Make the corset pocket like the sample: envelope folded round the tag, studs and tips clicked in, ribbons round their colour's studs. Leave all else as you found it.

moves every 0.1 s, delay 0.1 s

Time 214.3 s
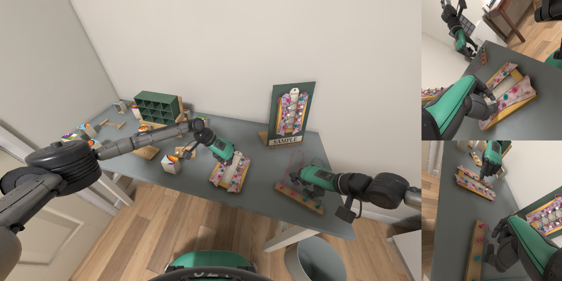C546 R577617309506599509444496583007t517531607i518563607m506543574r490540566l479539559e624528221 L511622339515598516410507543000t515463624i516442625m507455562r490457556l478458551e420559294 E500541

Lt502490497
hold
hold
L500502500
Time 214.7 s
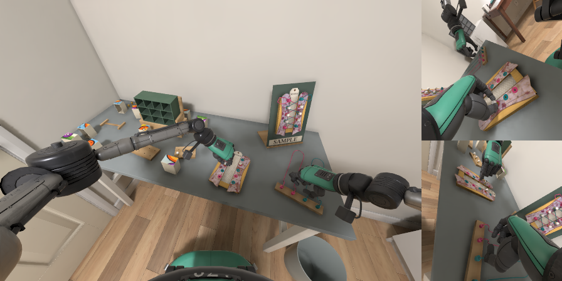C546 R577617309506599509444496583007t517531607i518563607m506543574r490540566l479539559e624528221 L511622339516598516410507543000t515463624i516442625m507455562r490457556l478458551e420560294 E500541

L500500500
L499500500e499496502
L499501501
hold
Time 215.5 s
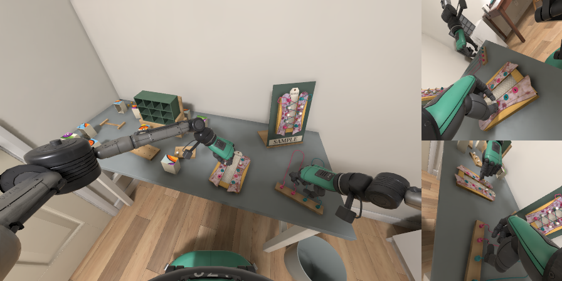C546 R577617309506599509444496583007t517531607i518563607m506543574r490540566l479539559e624528221 L511622339515598516410507543000t515463624i516443625m507455562r490457556l478458551e420558295 E500541

L499502499
hold
L499502501
L500503501
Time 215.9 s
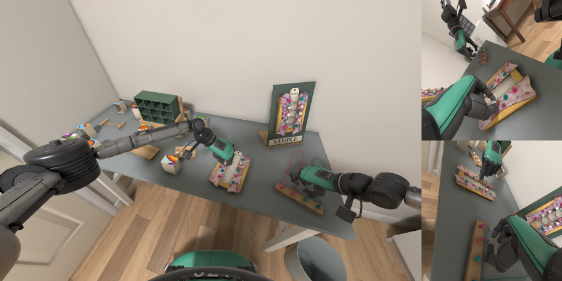C546 R577617309506599509444496583007t517531607i518563607m506543574r490540566l479539559e624528221 L511622339515598516410507543000t515463624i516443625m507455562r490457556l478458551e420558295 E500541

L500504500
hold
hold
hold
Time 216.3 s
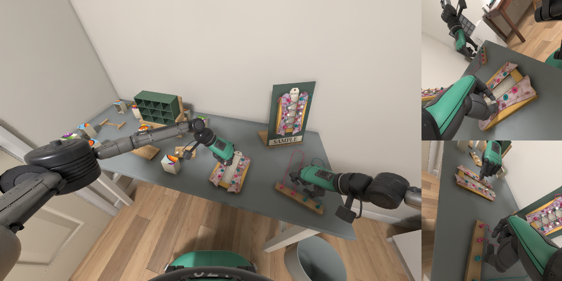C546 R577617309506599509444496583007t517531607i518563607m506543574r490540566l479539559e624528221 L511622339516598516410507543000t515463624i516442625m507455562r490457556l478458551e420559295 E500541

L499501500
L499498500
L500495501
L500494501
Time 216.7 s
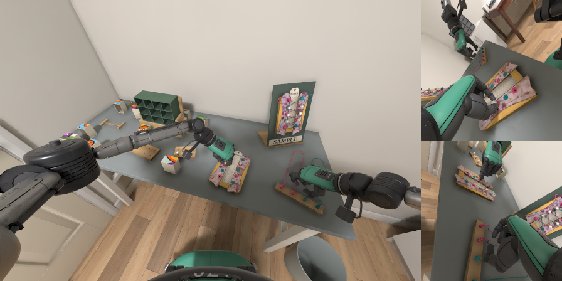C546 R577617309506599509444496583007t517531607i518563607m506543574r490540566l479539559e624528221 L511622339515598516410507543000t515463624i516443625m507455562r490457556l478458551e420558295 E500541

L500495500
hold
hold
hold
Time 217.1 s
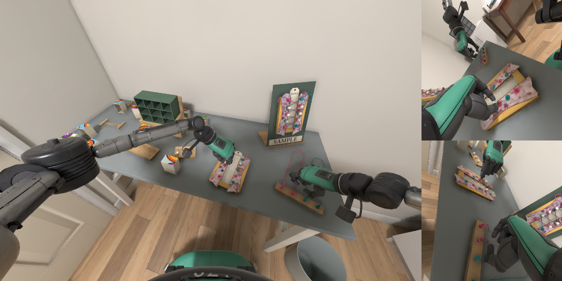C546 R577617309506599509444496583007t517531607i518563607m506543574r490540566l479539559e624528221 L511620339515598516410507543000t515463624i516443625m507455562r490457556l478458551e419558295 E500541

L500501499
hold
L501502499
L502503500
L502503501
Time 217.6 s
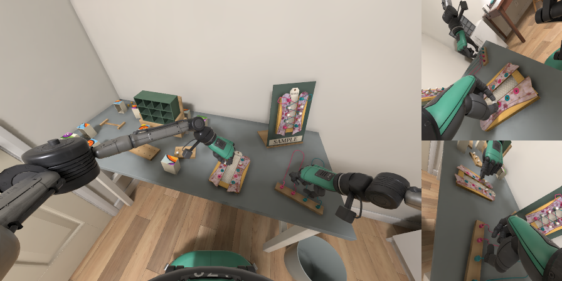C546 R577617309506599509444496583007t517531607i518563607m506543574r490540566l479539559e624528221 L511621339515598516410507543000t515463624i516443625m507455562r490457556l478458551e420558295 E500541

L502502501
L500502500
L499502500
L499503500
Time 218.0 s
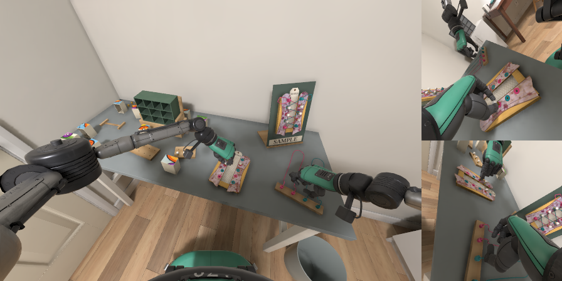C546 R577617309506599509444496583007t517531607i518563607m506543574r490540566l479539559e624528221 L512621339515598516410507543000t515463624i516442625m507455562r490457556l478458551e420558295 E500541

hold
L500504500
L500505500
hold
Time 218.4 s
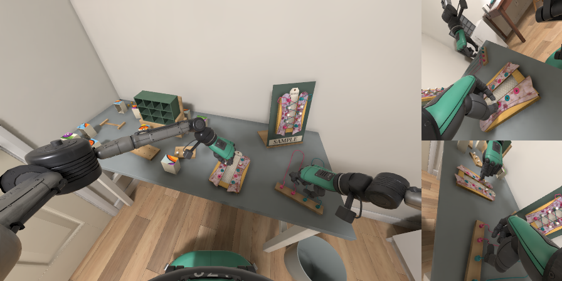C546 R577617309506599509444496583007t517531607i518563607m506543574r490540566l479539559e624528221 L512622339516598516410507543000t515463624i516442625m507455562r490457556l478458551e420559295 E500541

L499505500
hold
hold
L499502500
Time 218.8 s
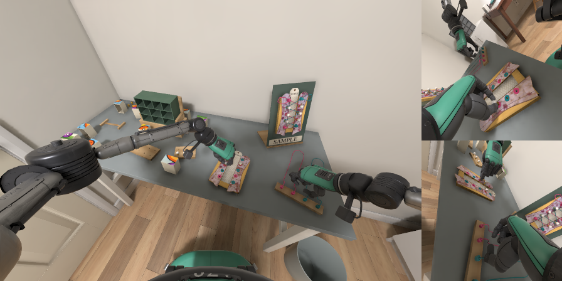C546 R577617309506599509444496583007t517531607i518563607m506543574r490540566l479539559e624528221 L512622339516597516410507543000t515463624i516442625m507455562r490457556l478458551e420559295 E500541

L499499500
L500496500
L500494500
L500495500
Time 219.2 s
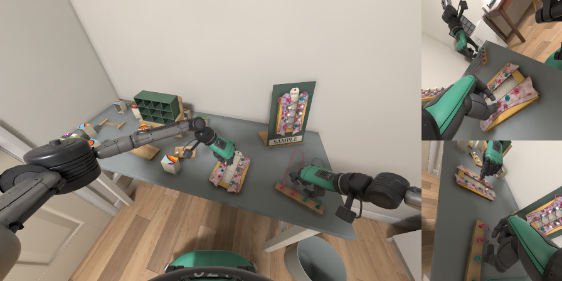C546 R577617309506599509444496583007t517531607i518563607m506543574r490540566l479539559e624528221 L512620339515598516410507543000t515463624i516442625m507455562r490457556l478458551e420558295 E500541

hold
hold
L499501500
L498502499
L499503500
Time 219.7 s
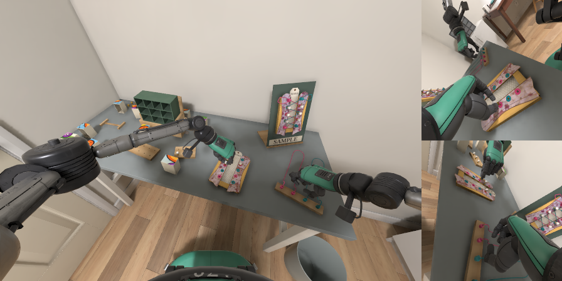C546 R577617309506599509444496583007t517531607i518563607m506543574r490540566l479539559e624528221 L511620339515598516410507543000t515463624i516442625m507455562r490457556l478458551e420558295 E500541

L501503501
L502503501
hold
L500501500
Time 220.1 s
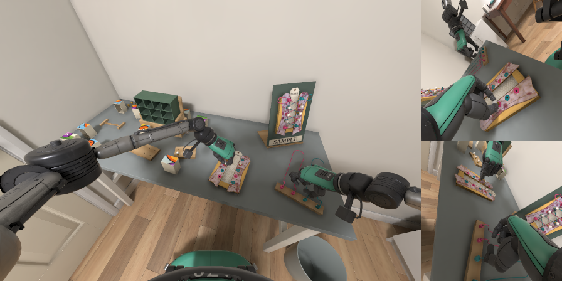C546 R577617309506599509444496583007t517531607i518563607m506543574r490540566l479539559e624528221 L512621339515598516410507543000t516460623i516446624m507455562r490457556l478458551e420559295 E500541

L499501500t500496499i501503499m500500501
Lt500495498i501504499
L500500500t499501501i500498502m499501512r500502510l501503509
Lt499500502i499499502
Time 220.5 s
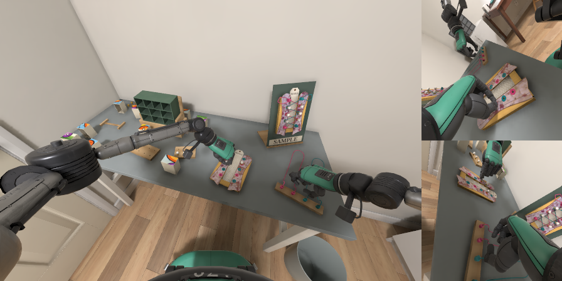C546 R577617309506599509444496583007t517531607i518563607m506543574r490540566l479539559e624528221 L511622339515598516410507543000t516458623i517446624m507455564r490458556l478459551e420559295 E500541

Li499501501
Lt500497500i500504500m500500502
L500501500t500496499i501504499
L500502500t500492497i501508497m500500497r500500497l500500498
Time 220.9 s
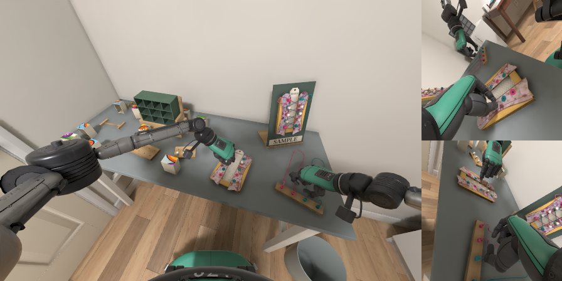C546 R577617309506599509444496583007t517531607i518563607m506543574r490540566l479539559e624528221 L511622339515598516410507543000t515459625i516446626m506456574r490459566l479461560e420559295 E500541

L500503500t500493498i501506498
Lm500500497r500500497l501500497
Lm500500497r500500497l501499497
Lm500500497
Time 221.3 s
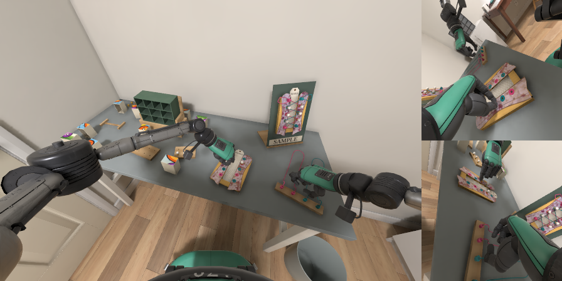C546 R577617309506599509444496583007t517531607i518563607m506543574r490540566l479539559e624528221 L511623339515598516410507543000t515458625i516447626m506456571r490459563l479461557e421559294 E500541

Lm500500497r500499498l500499498
L500498499
L500496500r500499499
L500495500i501506498
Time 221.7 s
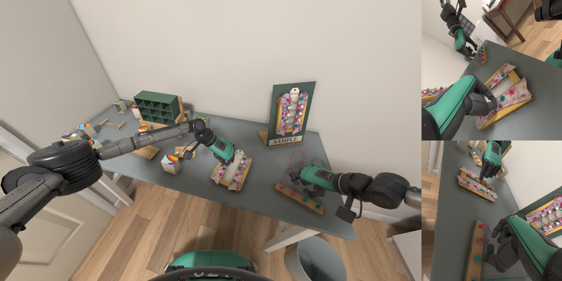C546 R577617309506599509444496583007t517531607i518563607m506543574r490540566l479539559e624528221 L511622339515598516410507543000t515458625i516447626m506456567r490459560l479460555e420559294 E500541

Lt501493497i501508497m500500499r500500499l500499499
Lt501492497i501509497m500499498r500499498l500499498
Lt501490497i502510497m501500497r500499497
Lt501489496i502510496
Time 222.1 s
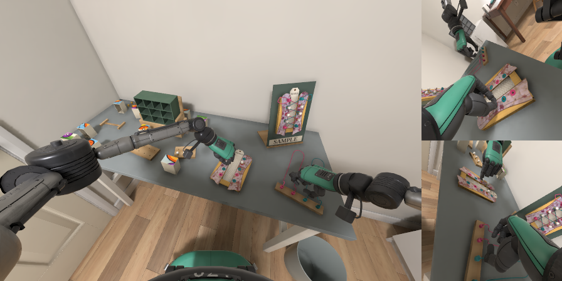C546 R577617309506599509444496583007t517531607i518563607m506543574r490540566l479539559e624528221 L511621339515598516410507543000t515458624i516447626m506456566r490458559l478459553e420559295 E500541

L499499500t501492497i501508497m500500499r500500499
L499498499t501501499i500500499m500500504r500502503l501501502
L499495498t500510500i499491500m500499506r500500505l500501503
L499492499t500512500i499489500m500500505r500501505l500502506
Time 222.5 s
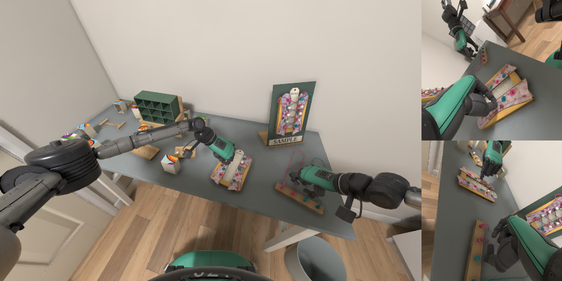C546 R577617309506599509444496583007t517531607i518563607m506543574r490540566l479539559e624528221 L511621339515598516410507543000t515459624i516447625m507456567r490459559l479460554e420558294 E500541

L503493503497502503500
L508496508491506506500m500500502r500500502l501500503
L510498508491506506500m500500502r500500502
L507499506495503503500m500500502r500500502
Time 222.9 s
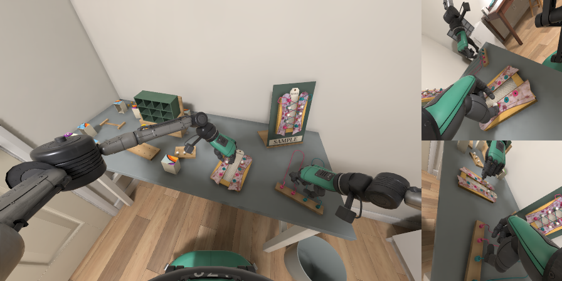C546 R577617309506599509444496583007t517531607i518563607m506543574r490540566l479539559e624528221 L513619340511599507412506548009t515470624i516436625m507456571r490459564l479461559e429556298 E500541

Lm499500502l500500501
Lr500501501
hold
Lt500499500m500501501
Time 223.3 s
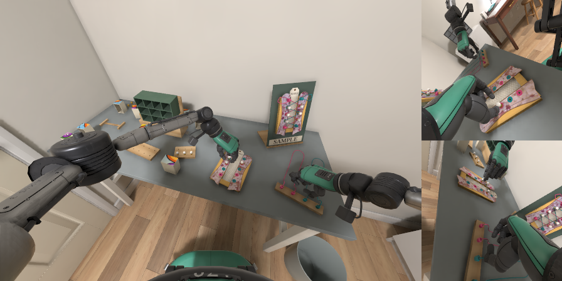C546 R577617309506599509444496583007t517531607i518563607m506543574r490540566l479539559e624528221 L514619341509599505413506549010t515470624i516436625m506456573r490460566l479461560e431556298 E500541

Lt500500501
Lt500496500i500504500
L499501500t500495500
Lt500494500i500505500
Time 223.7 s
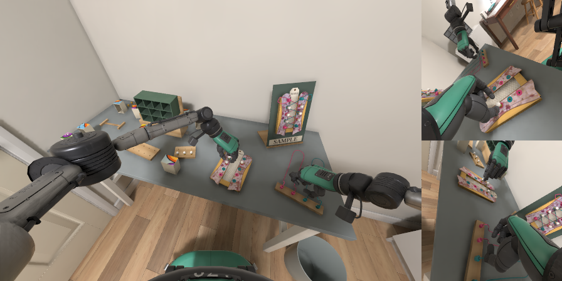C546 R577617309506599509444496583007t517531607i518563607m506543574r490540566l479539559e624528221 L514619341509599505413506549006t515468625i516438626m506457574r490460566l479461560e431556298 E500541

L499501500t500495500i500505500
L499501500t500495500i500505500
L500503500t500495500i501505500
L500504500t500495500i501505500
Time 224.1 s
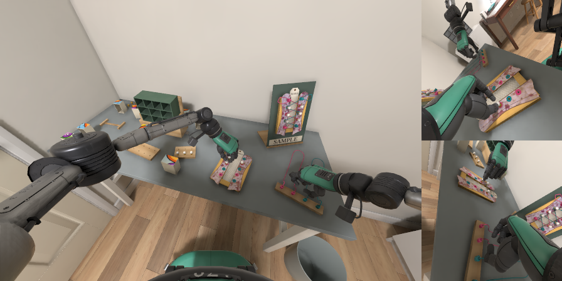C546 R577617309506599509444496583007t517531607i518563607m506543574r490540566l479539559e624528221 L513619341509599505413506549000t515462625i516444626m506457574r490460566l479461560e431557298 E500541

L500506500t500497499i500503499
L500508500t501492497i502509497m500500498r500500499l500500498
L500510499t501492497m500500497r500500498
L500510499500500501500i501509497r500500497l501500497
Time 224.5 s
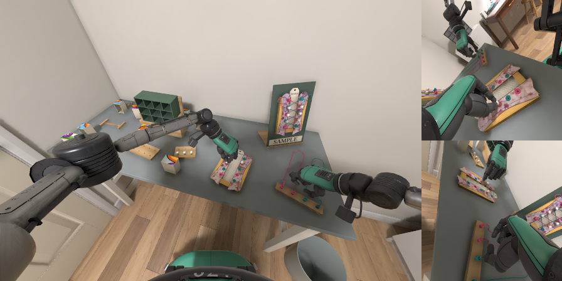C546 R577617309506599509444496583007t517531607i518563607m506543574r490540566l479539559e624528221 L514621342510599505413506548000t515459624i517447626m506457573r490460565l478461559e432557298 E500541

Lm500500497
Lr500499498l500499498
hold
hold
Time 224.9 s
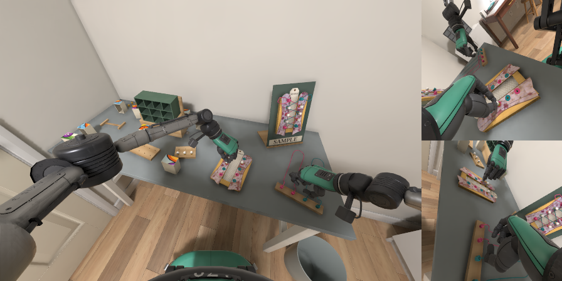C546 R577617309506599509444496583007t517531607i518563607m506543574r490540566l479539559e624528221 L514621342509599506413505548000t515459624i516447626m506457569r490459562l478460556e432557298 E500541

L500507500t501495498i501506498
L500504500t501502499i500499499m500500502r500500502l500500501
L500499500t500509501i499492500m500501503l500500502
L500495500t501510501i499490500m500500504r500500502
L494492501t501510501i499491500r500500502l500500502
L485490503501499499500t500505500i499496500r500500502e485493500
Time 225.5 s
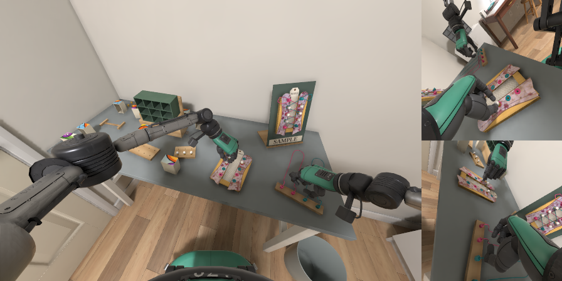C546 R577617309506599509444496583007t517531607i518563607m506543574r490540566l479539559e624528221 L513619341509600505413505549005t515467625i516439625m506457573r490459564l478460558e430557298 E500541

L470490506502498498500t500501500e472493497
L455491510502497498500l501501501
L444492512502496498500
L441494513502496498500
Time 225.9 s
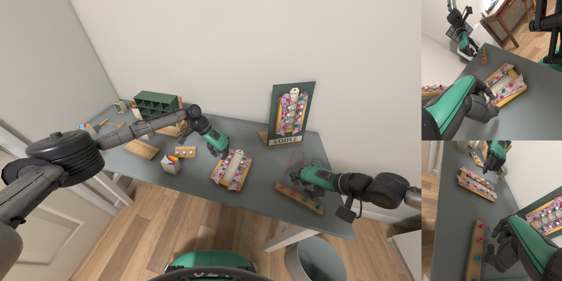C546 R577617309506599509444496583007t517531607i518563607m506543574r490540566l479539559e624528221 L499616345511599508411506546008t515470625i515437625m506457574r490459566l479461559e416555295 E500541

L441495513503496498500e463495485
L442495513503496498500e467493484
L443495512503496499500e471494484
L445495512502496499500e476495485
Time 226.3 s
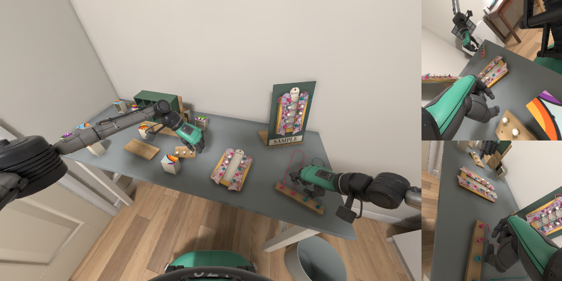C546 R577617309506599509444496583007t517531607i518563607m506543574r490540566l479539559e624528221 L473613351513598514409507540008t515470625i515437625m506457574r490459566l479461560e401552288 E500541

L456499510502497499500e484498489
L472505507501498499500e492501493
L486507503
hold
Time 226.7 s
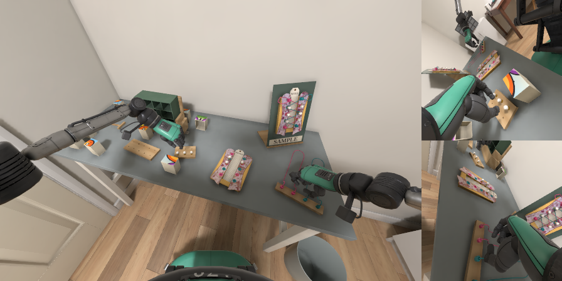C546 R577617309506599509444496583007t517531607i518563607m506543574r490540566l479539559e624528221 L457613354514598517407507537008t515470625i515437625m506457574r490459566l479461559e397552285 E500541

hold
hold
L500511500
L500521501
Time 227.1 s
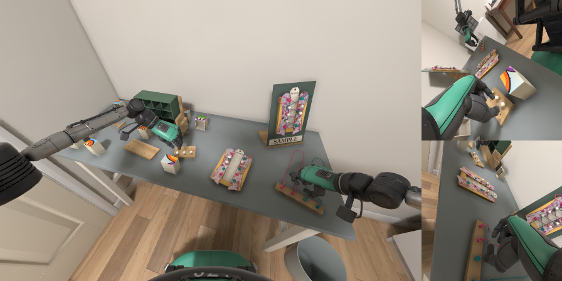C546 R577616309506599509444496583007t517531607i518563607m506543574r490540566l479539559e624528221 L457614355514598517407507537008t515470625i515437625m506457574r490459566l479461559e397553285 E500541

L500522501
L500515500
L500507499
hold
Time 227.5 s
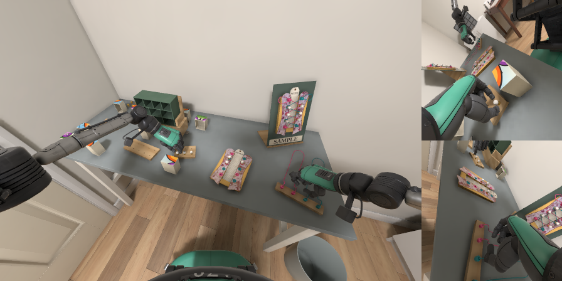C546 R577617308506599509444496583007t517531607i518563607m506543574r490540566l479539559e624528220 L457622355514598516407507537008t515470625i515437625m506457574r490459566l479461560e399556285 E500541

L500500500
hold
hold
Lt499497500i500502500
L500499499t500494500i501505500
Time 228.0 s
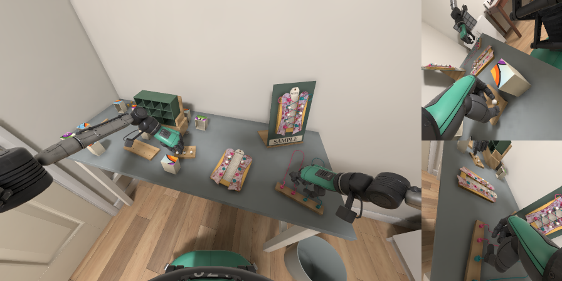C546 R577617309506599509444496583007t517531607i518563607m506543574r490540566l479539559e624528221 L457623355514598516407507537007t515469625i515437625m506457574r490459566l479461560e399556285 E500541

hold
L500498499t500494500i500505500
L500491499t500498499i500502499
L501482499t501494498i501506498m500500499r500500499l500500499
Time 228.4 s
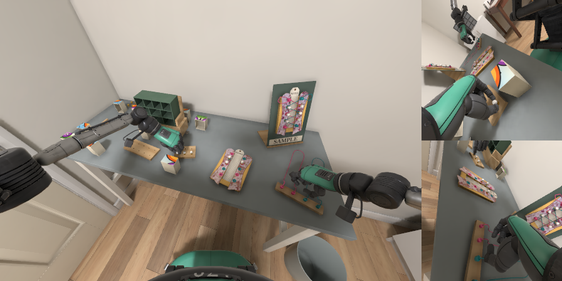C546 R577617309506599509444496583007t517531607i518563607m506543574r490540566l479539559e624528221 L457621354514598516407507537001t515465625i516441626m506457574r490459566l479461560e399555285 E500541

L507479498t501490496i502510496m500500497r500500497l500500497
L518481495t501488496i502511496
L536488490500502500500m500500497r500500497l501500497e505495505
L551494486500503500500m500500497r500500497e511498508
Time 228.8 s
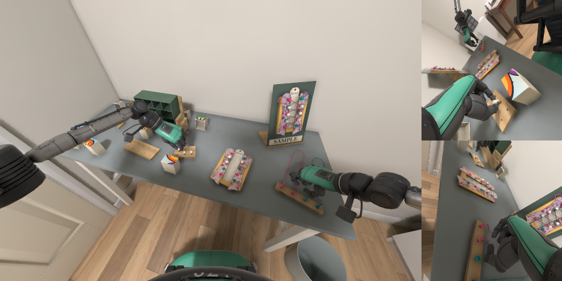C546 R577617309506599509444496583007t517531607i518563607m506543574r490540566l479539559e624528221 L465614352514598516408507538000t515464624i516442625m506456571r490459562l479461556e398553286 E500541

L559498484500503500500m500500497l501499498e517501511
L560500482500503500500m500500497r500500497l500499498e521504512
L560499483501503500500e524504513
L560500483501503500500t502489497m500500497r500499497l500500498e528504514
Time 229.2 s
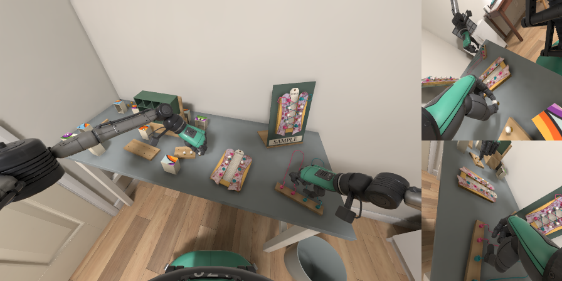C546 R577617309506599509444496583007t517531607i518563607m506543574r490540566l479539559e624528221 L490614345514598516409506542000t515464624i516442625m506456567r491459559l479460554e407554291 E500541

L560501483500503499500e531504514
L559502483500503499500m500500497r499499498l500499498e535504513
L557504483500503500500e537505511
L553507484500503500500e537505508
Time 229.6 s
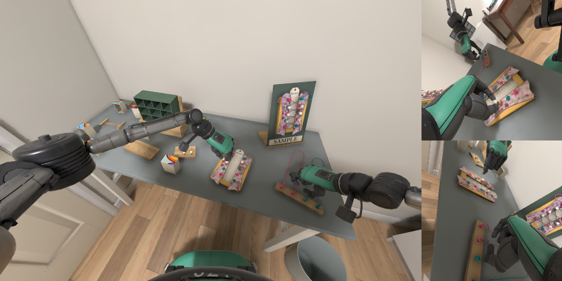C546 R577617309506599509444496583007t517531607i518563607m506543574r490540566l479539559e624528221 L515615337515598515411507546000t515464624i516442625m506456564r490458557l479459552e422556296 E500541

L538513489m500499499r500499499l500499499e529507503
L521516494e518508499
L508511498e508506499
Le502502499
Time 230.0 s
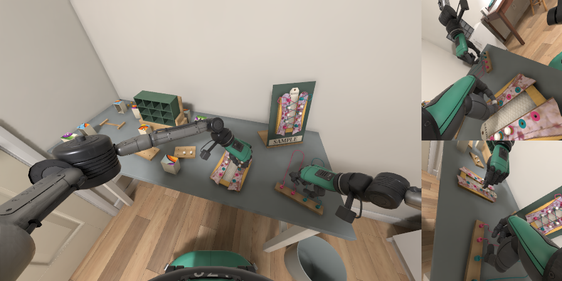C546 R577617309506599509444496583007t517531607i518563607m506543574r490540566l479539559e624528221 L527620334515598515412506547000t515464624i516442625m506455563r490458556l478458551e431558297 E500541

hold
hold
L498501497
L496500496
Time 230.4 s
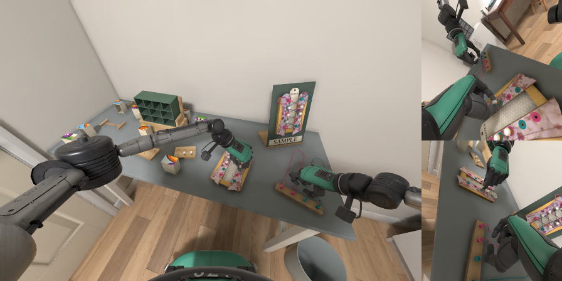C546 R577617309506599509444496583007t517531607i518563607m506543574r490540566l479539559e624528221 L526620334515598515412507547000t515464624i516442625m506455563r490458556l478458551e431559297 E500541

L498501498
L501503500
hold
L501501501
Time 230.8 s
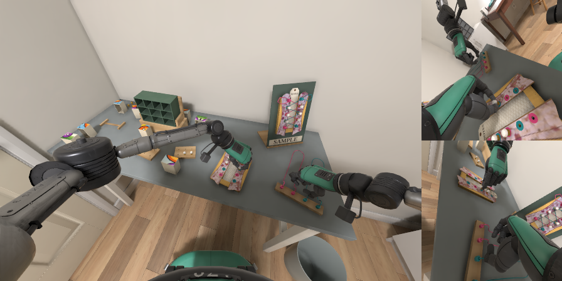C546 R577617309506599509444496583007t517531607i518563607m506543574r490540566l479539559e624528221 L526621333516598515412507547000t515464624i516442625m506455563r490458556l478458551e431559297 E500541

L499501501
Lt503489496i501510497r500499500
L499502500
hold
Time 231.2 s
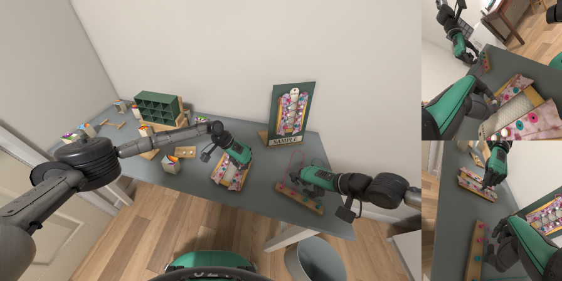C546 R577617309506599509444496583007t517531607i518563607m506543574r490540566l479539559e624528221 L526622334516598515412507547000t515463624i516441625m506455563r490457556l478458551e431559297 E500541

L500503500
L500504500
hold
hold
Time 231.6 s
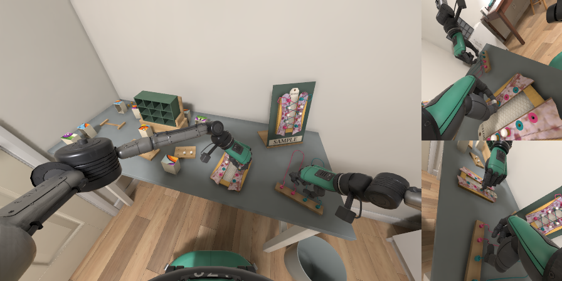C546 R577617309506599509444496583007t517531607i518563607m506543574r490540566l479539559e624528221 L526622334516598515412507547000t515463624i516441625m506455563r490457556l478458551e431560297 E500541

L499501500
L499499500
L500500501
L500500502
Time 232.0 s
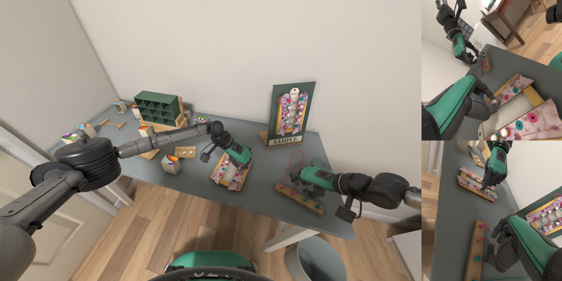C546 R577617309506599509444496583007t517531607i518563607m506543574r490540566l479539559e624528221 L526621334516598515412507547000t516463624i516441625m506455563r490457556l478458551e431560297 E500541

hold
L500501501
hold
L500502500
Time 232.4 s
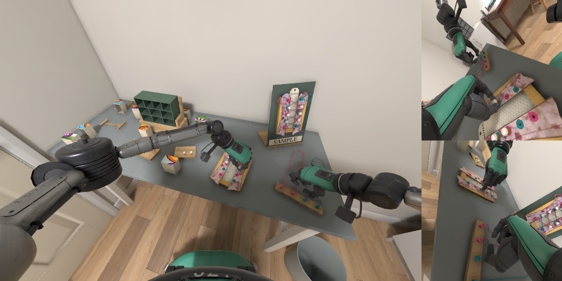C546 R577617309506599509444496583007t517531607i518563607m506543574r490540566l479539559e624528221 L526622334516598515412507547000t516463624i516441625m506455563r490457556l478458551e431560297 E500541

L500503499t501490497i502512496
L500504499
L500504500
hold
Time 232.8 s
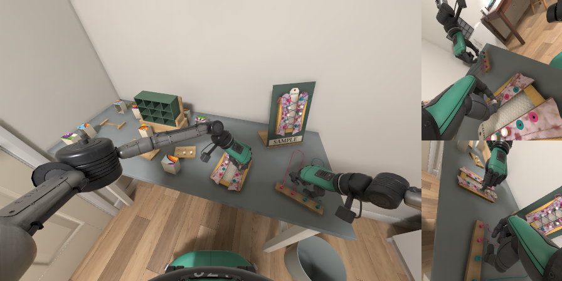C546 R577617309506599509444496583007t517531607i518563607m506543574r490540566l479539559e624528221 L526622334516598515412507547000t515463624i516442625m506455563r490457556l478458551e432560297 E500541

hold
hold
L499501499
L499499499
